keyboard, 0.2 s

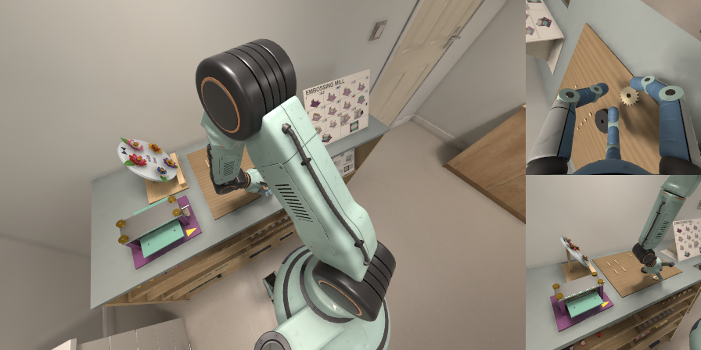R 19 633 407, 56 71 43, -56 71 -43, 44, tips 0 -17 147, 31 18 147, -31 18 146. Base. Camera 690, 0 82 57, 100 0 0

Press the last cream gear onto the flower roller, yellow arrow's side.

> f15
